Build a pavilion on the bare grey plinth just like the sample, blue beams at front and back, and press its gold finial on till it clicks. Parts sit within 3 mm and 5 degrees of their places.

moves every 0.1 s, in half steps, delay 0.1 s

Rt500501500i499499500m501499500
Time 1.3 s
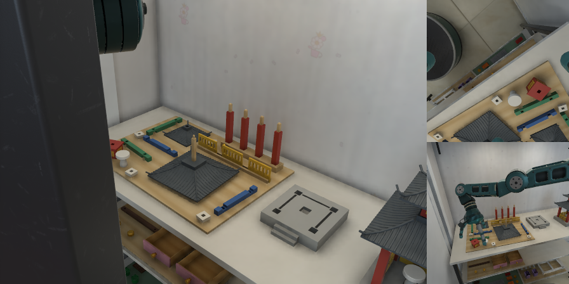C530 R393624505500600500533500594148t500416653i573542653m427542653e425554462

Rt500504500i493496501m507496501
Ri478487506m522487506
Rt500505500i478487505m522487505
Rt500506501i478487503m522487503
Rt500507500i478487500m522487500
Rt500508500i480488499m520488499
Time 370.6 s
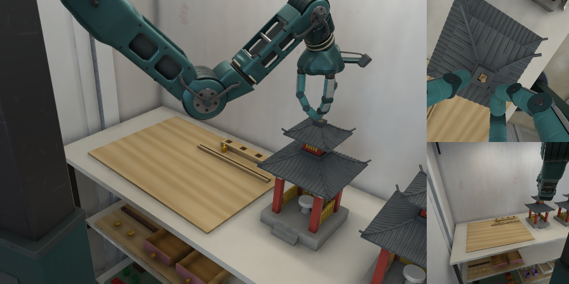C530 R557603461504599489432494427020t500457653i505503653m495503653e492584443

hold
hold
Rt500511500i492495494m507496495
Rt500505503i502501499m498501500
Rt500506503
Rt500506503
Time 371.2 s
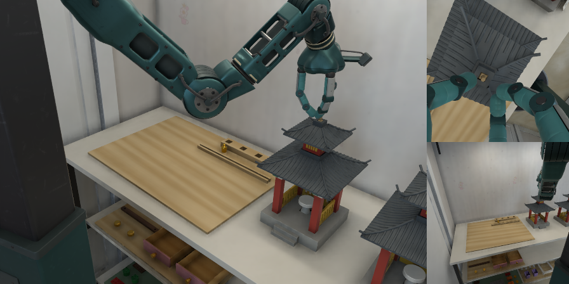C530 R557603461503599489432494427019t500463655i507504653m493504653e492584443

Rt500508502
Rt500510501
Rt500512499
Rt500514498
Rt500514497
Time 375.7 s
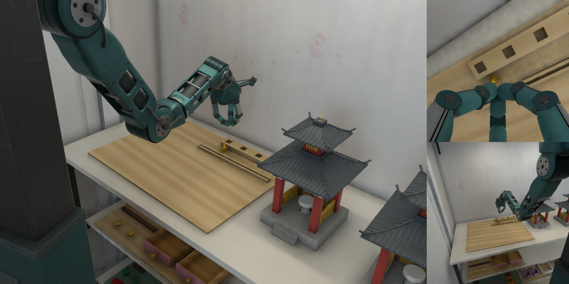C530 R513653545518597519479522405001t500490653i508504653m492504653e461612465

R500540500e502540501
R500538500e502540501
R500540500e500540500
R500538500e502540501
R500528500e501540503
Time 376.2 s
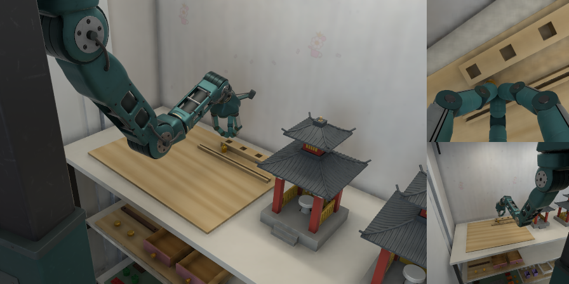C530 R513665545518597519479522405001t500490653i508504653m492504653e461626465

R500512500e501524503
hold
R500500500
hold
hold
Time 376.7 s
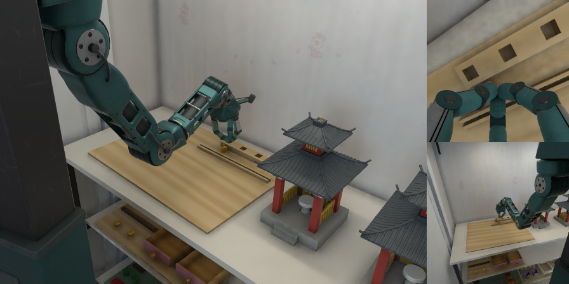C530 R513666545518597519479522405001t500490653i508504653m492504653e461629465

R504522497t500502500m502499500
R505540494t500502499i499499499m502499499
R505544494t500506497i494497497m507496496
R504540497t500509495i489494494m511493493
R501536498t500504498i495497498m505497497
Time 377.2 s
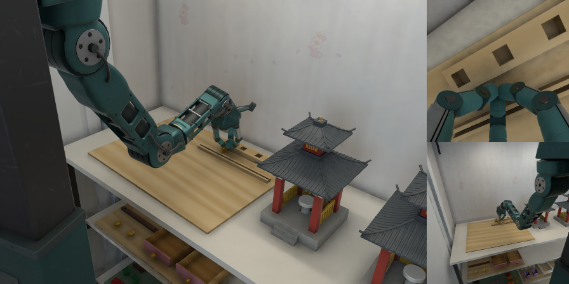C530 R514674544518597519479522405000t500492653i507504652m493504652e461629464

R501530498
R500518500
hold
hold
hold
R496500504
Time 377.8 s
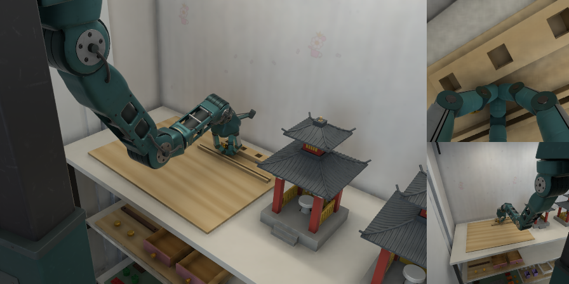C530 R514679544518597519479522405000t500492652i507504653m493504652e461630464

R492498507
R490498511
R490498511
R491500509
R489500508
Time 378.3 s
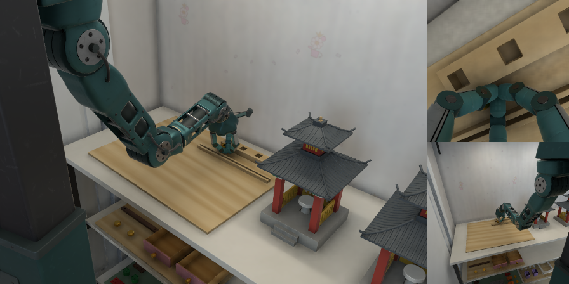C530 R512679546518597519479522405000t500492652i507504653m493504652e460629465

R487500512
R483500516t500508497i491495495m509495495
R482500518t500510495i488493492m513493492
R483500516
R482500518
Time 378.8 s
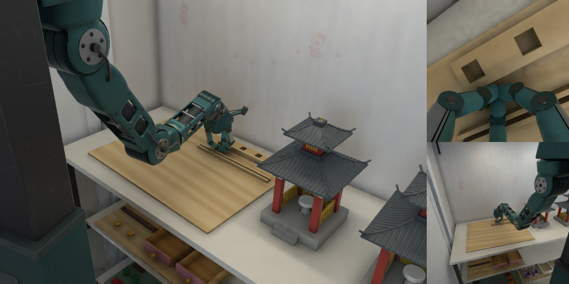C530 R508679550518597519479522405000t500493652i506504652m494504652e458629467

R482500518i488493493
R482500518
R480500517t500510495
R483500516
R483500516t500509495i489494493m511493493
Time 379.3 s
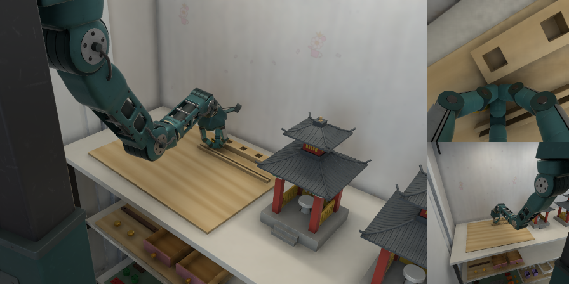C530 R503679555518597519479522405000t500493653i506504652m494504652e457628469

R483500516t500505497i493496496m507496496
R486500515i494496496
R487500516
R488500514
R491500509
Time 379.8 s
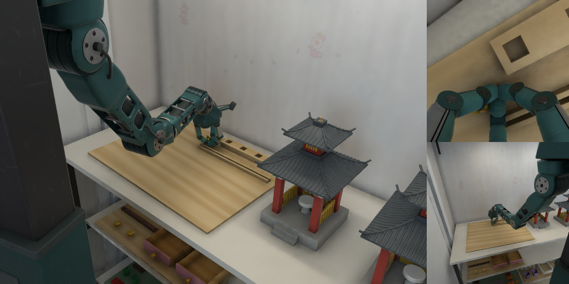C530 R499679559518597519479522405000t500492652i507504652m494504652e456627472

R496496504t500506497i493496496
R499480502
R500464500
R500454500t500507496i491495495m509495495
R500454500t500508496i490494494m510494494
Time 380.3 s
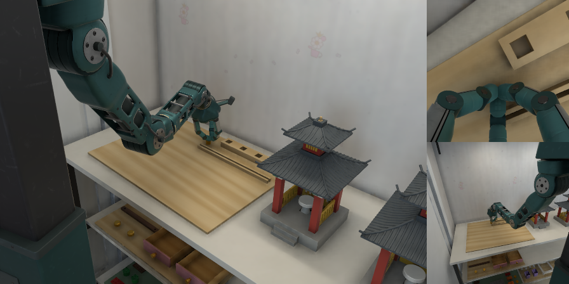C530 R498674560518597519479523405000t500492652i507504652m494504652e456626473

R500470500t500509495i489493493m512493493
Rt500510495i487493492m513492492
R500498500t500511494i486492491m514492491
Rt500505498i494496497m507496497
Rt500496499i503502500m497502500
hold
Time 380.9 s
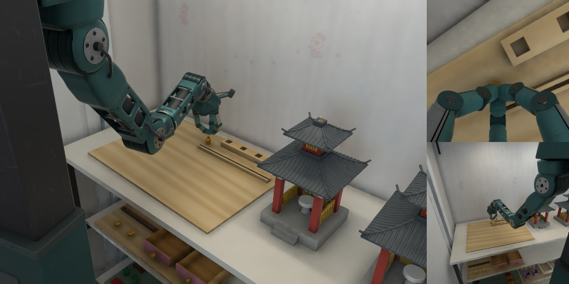C530 R498669560518597519479522405000t500491652i507504652m493504653e456626473

Rt500496499i503502500m497502500
Rt500496500i503502500m497502500
Rt500496500i503502500m497502500
Rt500495500i503502500m497502500
Rt500494501i503502500m497502500
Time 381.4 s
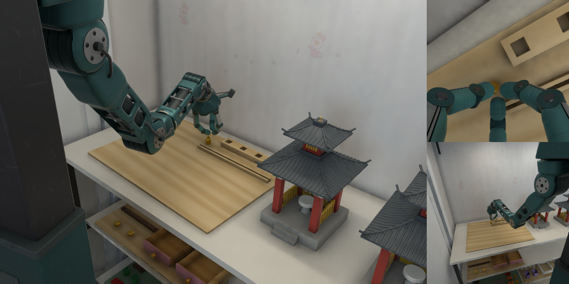C530 R498669560518597519479522405011t500485651i512507652m489507652e456626473

Rt500493501i503502500m497502500
Rt500494501i503502500m497502500
Ri503502500m497502500
Ri504502500m497502500
Ri504502500m497502500
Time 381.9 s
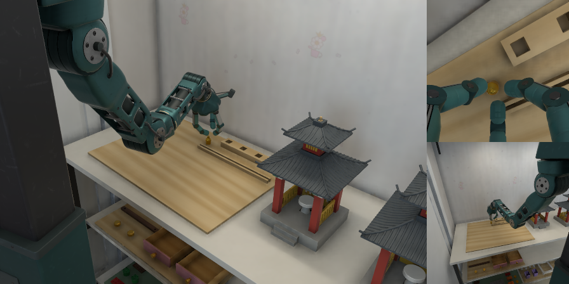C530 R498669560518597519479522405023t500477653i516509652m484509652e456626473

Ri504502501m496502500
R500498500499500502500m496502500
R498492504496500504500
R496486509491502509500
R490482515483502516500
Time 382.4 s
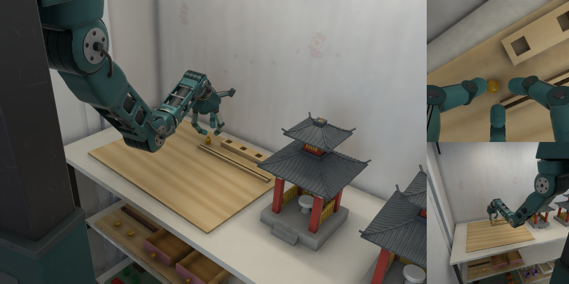C530 R498667560515598516478519404029t500477653i520511653m480512652e457624476

R488480519479500521500
R487482518481500520500
R489490513486500515500
R495504506491500509500
R499516502
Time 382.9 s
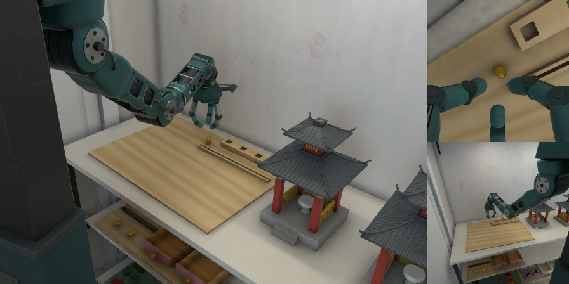C530 R495664564500600500476500403030t500477653i520511653m480512652e462612487

R500514500
R498506499500500500500
hold
hold
R505516498
R511534496
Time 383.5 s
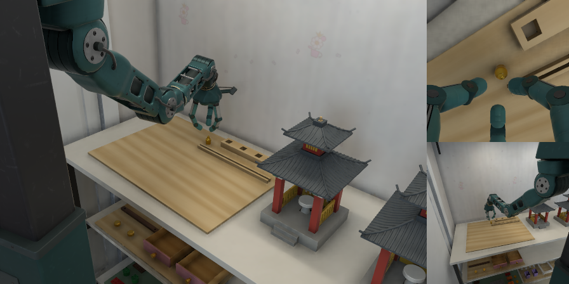C530 R494666564500600500476500403030t500477653i520511653m480512652e462612487

R509542496
R506542496
R502542496
R500536500
R500524500
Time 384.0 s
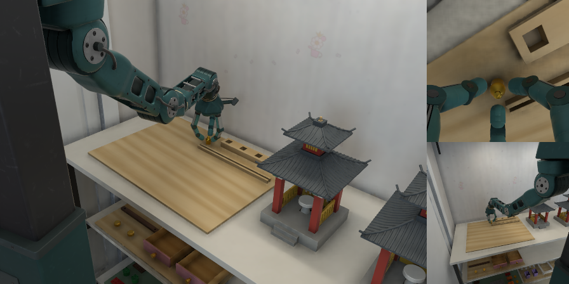C530 R496677563499600500476500403030t500477653i520511653m480512652e463612487

R500510500
hold
Ri501501500
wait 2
Rt500505500i495497500m504498500
hold
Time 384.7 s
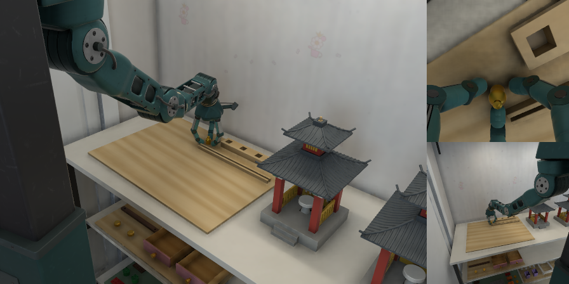C530 R496680563500600500476500403030t500477653i520512653m480512652e463611487

Rt500505500m504498500
Rt500505500i495497500m504498500
Rm504498500
Rt500503499i495497498m504498499
Rt500508496i489493494m510494495
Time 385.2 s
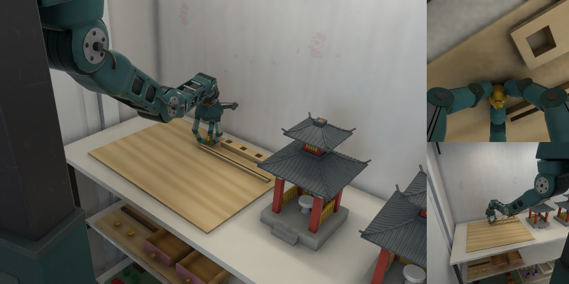C530 R496680563500600500476500403016t500484653i514508653m485509653e463611487

Rt500512494i485491491m514492492
Rt500509495i488493493m512493493
Rt500508496i490494494m510494494
Rm510494495
Rt500509496i489493494m511493494
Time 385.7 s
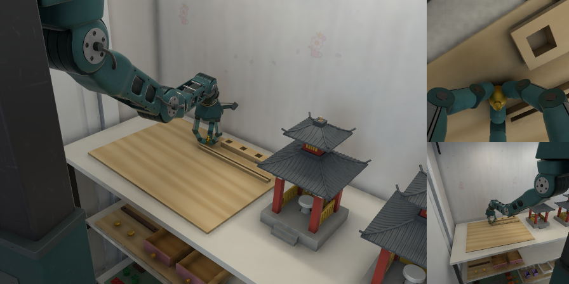C530 R496680563500600500476500403013t500486652i512507652m487508652e463611487

Rt500510495i488493493m512493493
R500496500
R500484500e500484500
R500468500i487492493m512492493e499466502
R500454500m513492493e500456500
R500446500e498458499
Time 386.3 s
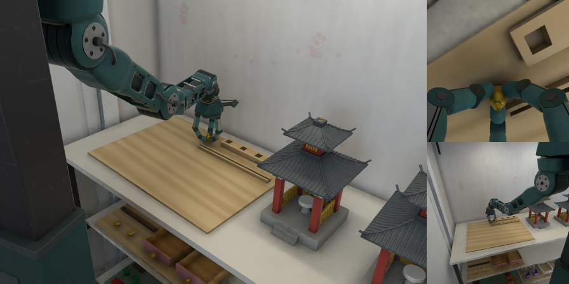C530 R496676563500600500476500403012t500486652i512507652m487508651e463608487

R500450500e498460499
R500456500e500460500
R500460500e500460500
R500462500e500460500
R500464500e500460500
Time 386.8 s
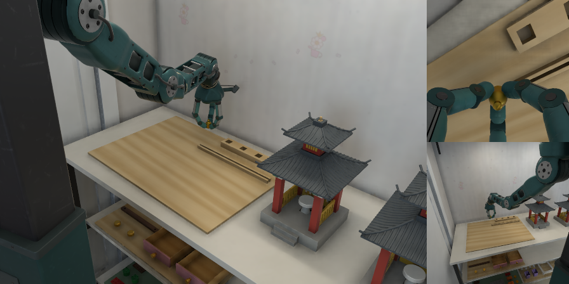C530 R496662563500600500476500403012t500486652i512507652m487508651e463595487

R500472500i488492493m512492493e499458502
R500486500e501470503
R500496500
hold
hold
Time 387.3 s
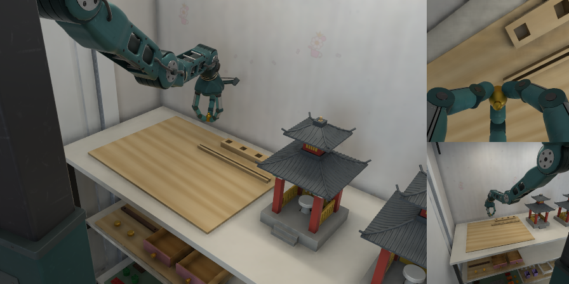C530 R496658563500600500476500403012t500486652i512507652m487508651e463589487

hold
R506478487
R515456474500502500500
R530444453500504500500
R544442435500506500500i488492493m512492493
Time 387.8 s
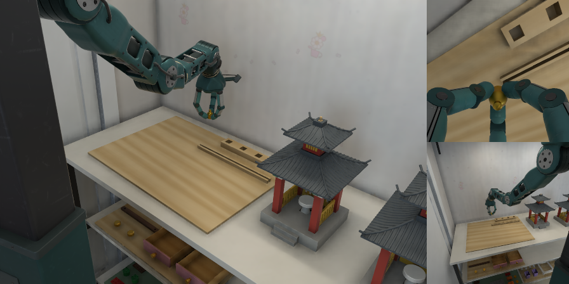C530 R498653560500600500475500403012t500486652i512507652m487508651e463592484

R552444423499508502500i488492493m512492493
R553448421499508502500i488492493m512492493
R553450421497508501500i488492493m512492493
R551450420497508501500i488492493m512492493
R552448419499506502500i488492493m512492493
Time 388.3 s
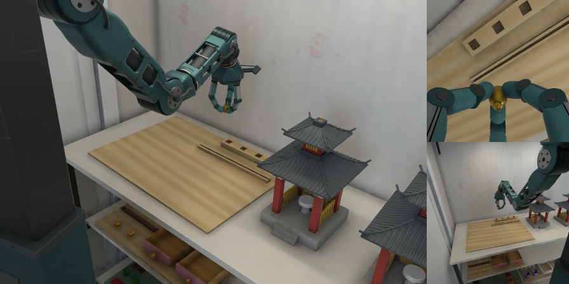C530 R512637539500600501468501405012t500486652i512507652m487508651e469600471

R554450420499506502500i488492493m512492493
R553450421497508501500i488492493m512491493
R553448421497508501500i488492493m512491493
R553448421499508502500i488492493m511491493
R554448420499508502500i488492493m511491493
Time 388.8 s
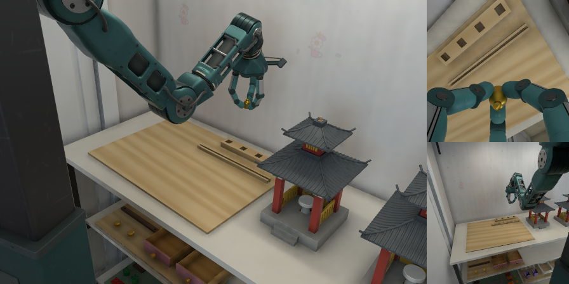C530 R526623517499600501462500408012t500486652i512507652m487508651e478599463

R554448420499508502500i488492493m511491493
R553448421499508502500i488492493m511491493
R553450421499508502500i488492493m511491493
R553448421499508502500i488492493m511491493
R553450421497508501500i488492493m511491493
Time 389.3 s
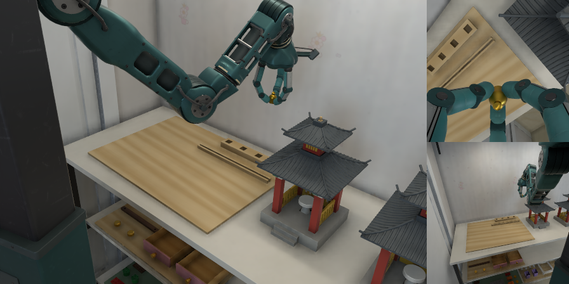C530 R539610497498600501455500410012t500486652i512507652m487508651e488594457

R551452420497508501500i488492493m511491493
R552454419499508502500i488492493m511491493
R555460418499508502500i488492493m511491493
R553476421500506500500i488492493m511491493
R547494429500506500500i488492493m511491493
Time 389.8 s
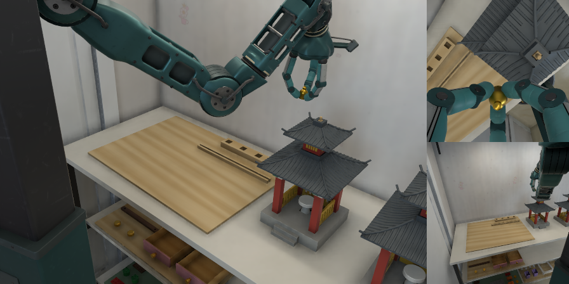C530 R555597473497600501448499414012t500486652i512507652m487508651e502583445

R530518453i488492493m511491493
R515534479498502499500i488492493m511491493
R504528496i488492493m511491493
Ri488491493m511491493
Ri488491493m511491493
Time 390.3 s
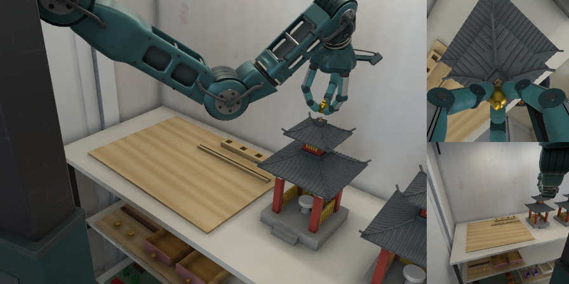C530 R561602465496600500446498416012t500486652i512507652m487508651e502584441

Ri488491493m511491493
Ri489491493m511490493
R498502499502500501500i489491493m511490493
R498506499i489491493m511490493
R499510497i489491493m511490493
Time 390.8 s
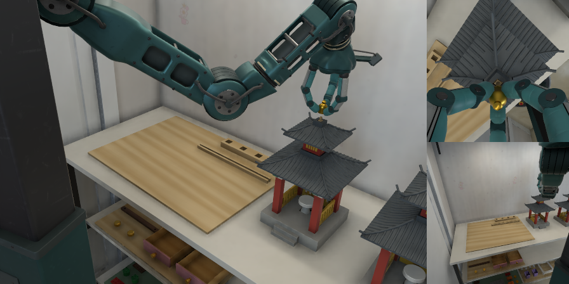C530 R561602465496600501446499416012t500486652i512507652m487508651e502584440

R501510498i489491493m511490493
R500510500i489491493m511490493
R500510500i489491493m511490493
Ri489491493m511490493
Ri489491493m511490493
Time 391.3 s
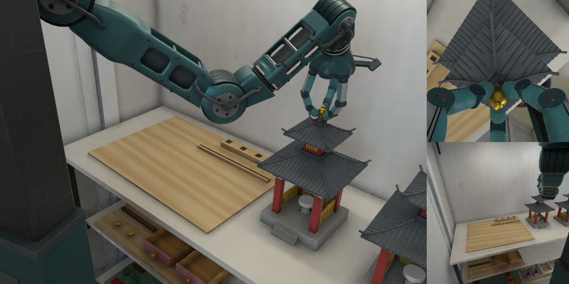C530 R561605464496600501446499416012t500486652i512507652m487508651e501586440

Ri489491493m511490493
R498500499i489491493m511490493
Ri489491493m511490493
R500502500i489491493m511490493
R500504500i489491493m511490493
R498506499i489491493m511490493
R498508499i489491493m511490493
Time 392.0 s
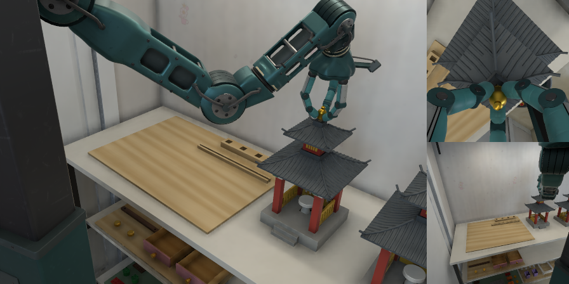C530 R561606464496600501446499416012t500486652i512507652m487508651e501586440

R500506500i489491493m511490493
R500504500i489491493m511490493
R500504500i489491493m511490493
R500506500i489491493m511489493
Rt500510495i489491493m511489493
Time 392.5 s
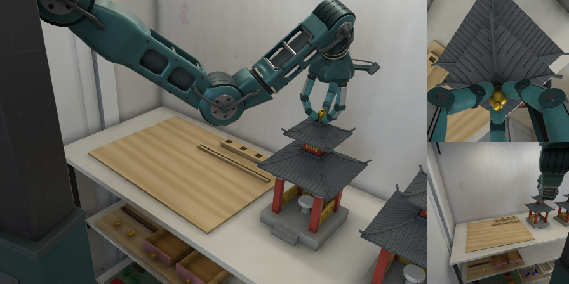C530 R561607464496600501446499416012t500486652i512507652m487508651e500587440

Rt500511495i489491493m512489492
Ri489491493m512489492
Ri489491494m512489492
Ri489491494m512489492
Ri489491494m512489492
Ri489491494m512489492
R498502499i490491494m512489492
R498500499i490491494m512489492
R500496500t500510495i490492494m512489492
R500494500i490492494m512489492
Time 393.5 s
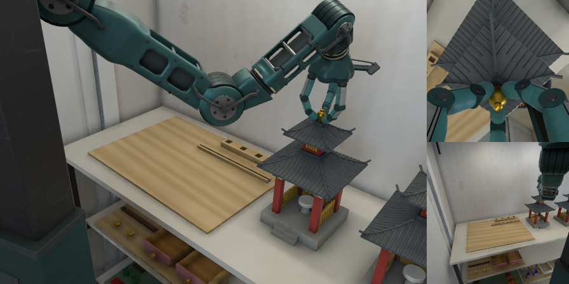C530 R561607464496600501446499416012t500486652i512507652m486508652e500587440

Ri490492494m512489492
Ri490492494m512489492
Ri490492494m512489492
Ri490492494m511489492
Ri490492494m511489492
R499498502i490492494m511489492
R498500499i490492494m511489492
R498500499i491492494m511489492
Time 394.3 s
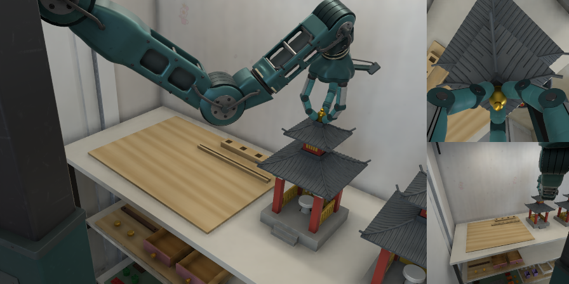C530 R561607465496600501446499416012t500486652i512507652m486508652e500587440

Ri491492495m511489492
Ri491492495m511489492
Ri491492495m512488492
Rt500494499i506503499m495502499
Rt500484499i509505498m491505498
Rt500486498i509505498m491505498
Rt500491500i509505500m491505500
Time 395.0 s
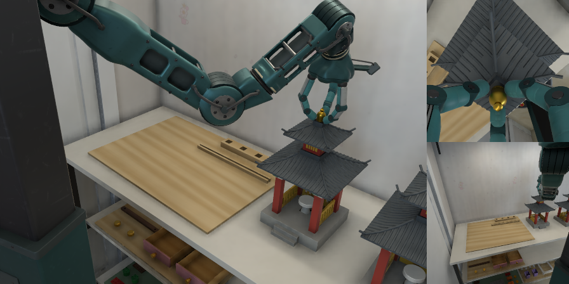C530 R561607465496600501446499416031t500473650i519511650m480512650e501587440

Rt500501502i503502502m498501502
Rt500504502i500500502m501499502
Rt500505502i498499502m503498502
Ri498499501
Rt500501500
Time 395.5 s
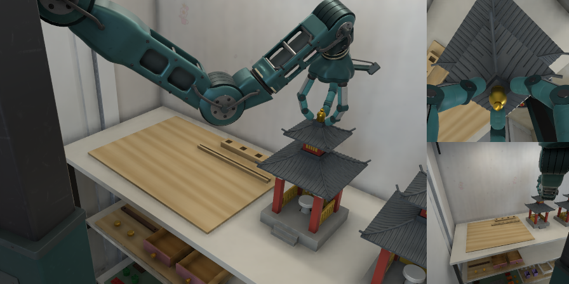C530 R561607464496600501446499416032t500476653i521512652m479512653e501587440

hold
hold
R500486500t500494500i505503500m496503500
R500472500t500489500i509505500m491505500
R500464500t500485500i513508500m487508500
R496464500t500487500i512507500m488507500
